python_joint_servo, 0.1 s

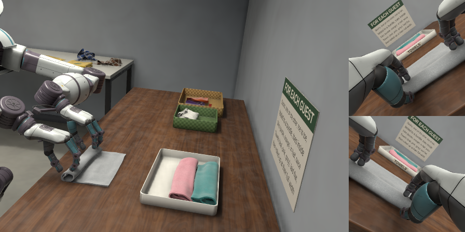R joints 130 75 -107 132 27 -57 77, 699 -298 842, 32 -2 -95, 95 4 32, 32, tips 21 32 153, 29 84 155, 6 84 154. L joints 109 22 -85 119 21 -94 84, 707 -118 842, 32 -2 -95, -94 10 -32, 32, tips 21 -32 153, 30 -85 155, 6 -84 154. Torso joints 292. Base. Camera 1151 -1237 1402, -10 94 -33, 99 14 9
right.servo_j([2.269, 1.310, -1.869, 2.297, 0.464, -0.987, 1.349])
right.gripper.move(0.032)
right.move_thumb(0.021, 0.032, 0.153)
right.move_index(0.029, 0.084, 0.155)
right.move_middle(0.006, 0.084, 0.154)
left.servo_j([1.910, 0.389, -1.478, 2.080, 0.359, -1.639, 1.461])
left.gripper.move(0.032)
left.move_thumb(0.021, -0.032, 0.153)
left.move_index(0.030, -0.085, 0.155)
left.move_middle(0.006, -0.084, 0.154)
torso.move(0.292)
base.move(0.000, 0.000, 0.000)

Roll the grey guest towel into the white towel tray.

right.servo_j([2.241, 1.306, -1.871, 2.291, 0.430, -0.979, 1.369])
right.gripper.move(0.033)
left.servo_j([1.892, 0.392, -1.489, 2.075, 0.336, -1.626, 1.465])
